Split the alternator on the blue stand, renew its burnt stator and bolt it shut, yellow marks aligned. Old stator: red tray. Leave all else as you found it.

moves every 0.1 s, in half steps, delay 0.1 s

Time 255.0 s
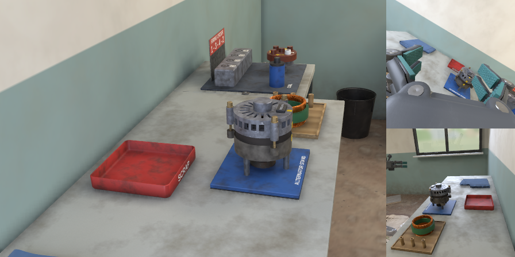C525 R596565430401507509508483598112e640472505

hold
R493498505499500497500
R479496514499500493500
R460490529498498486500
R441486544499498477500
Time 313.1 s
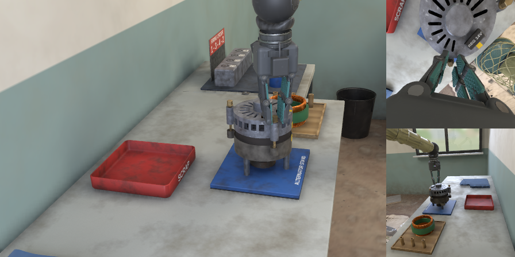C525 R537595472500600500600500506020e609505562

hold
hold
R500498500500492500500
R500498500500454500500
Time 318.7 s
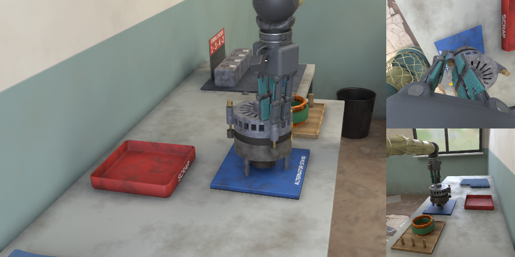C525 R537595472500600500451500587020e599529574

R500500500500606500500
R500498500500606500500e514468487
R501498498500606500500
R500500500500606500500
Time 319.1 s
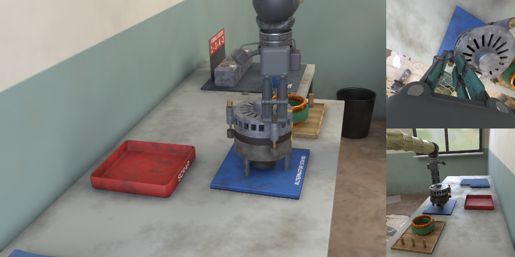C525 R537595473500600500528500596020e602521572

R500500500500610500500
R501498498500610500500
R501498498500606500500
R500500500502588501500e517468480
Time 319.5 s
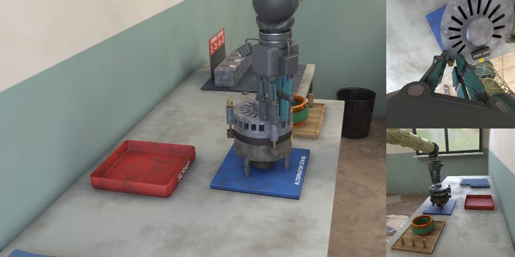C525 R537595472500600500589500545020e606512567

R500500500502564501500
R500500500500534500500
R500498500
hold
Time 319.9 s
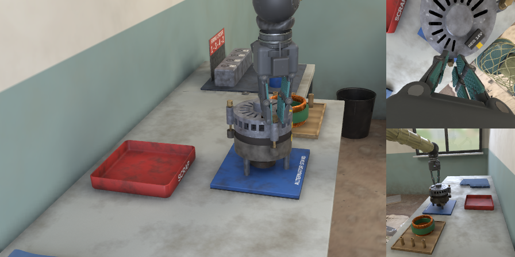C525 R537595472500600500600500506020e609506563

R500500500500500500480
hold
hold
hold
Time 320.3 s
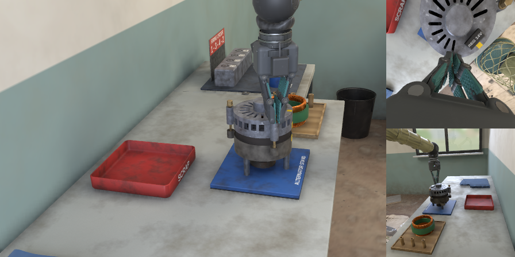C525 R537595472500600500600500506004e609506563

R500500500500492500500
R500498500500454500500
R500498500500412500500
R500498500500392500500
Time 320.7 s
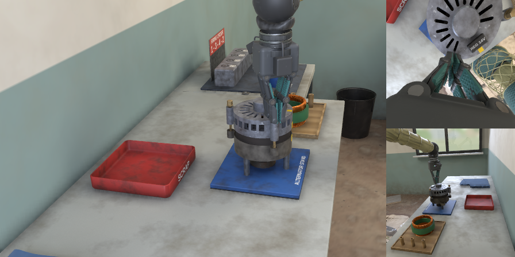C525 R537595472500600500595500530003e608508564

R500498500500390500500
R500498500500392500500
R501498498500394500500
R501498498498394499500
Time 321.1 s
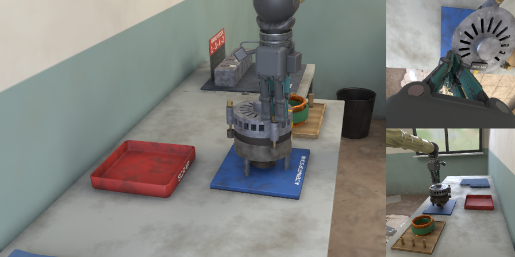C525 R537595472500600500543500590003e604517569

R501498498498394499500
R501498498500394500500e482542518
R501498498500396500500
R500498500500394500500
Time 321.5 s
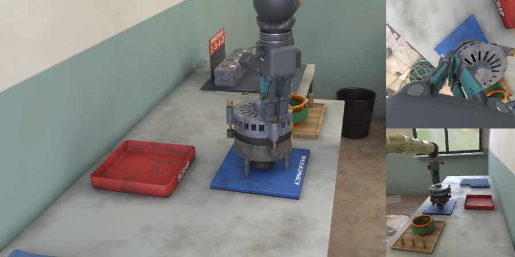C525 R537595472500600500475500597003e600526573

R501498498500394500500
R501498498500396500500
R501498498500396500500
R501498498500394500500
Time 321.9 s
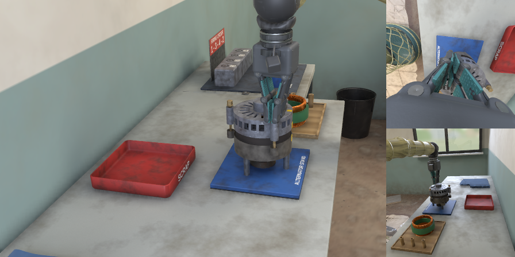C525 R537595473499600500409499541003e597533576

R501498498500394500500e487536507
R501498498501394498500
R501498498501396498500
R501498498500396500500
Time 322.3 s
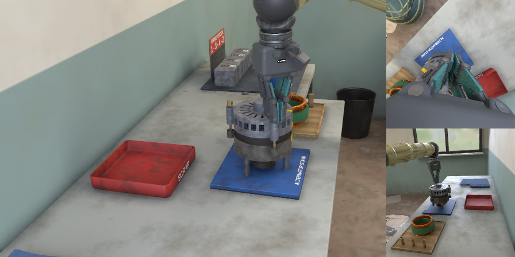C525 R537595473500600500407500463003e595540577

R501498498500396500500
R501498498500394500500
R501498498500394500500e491530504
R501498498500394500500
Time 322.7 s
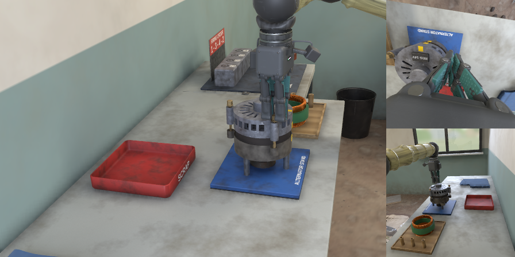C525 R537595473500600500452500412003e593545578

R501496498500394500500
R501496498500398500500
R501496498500414500500
R501496498500436500500
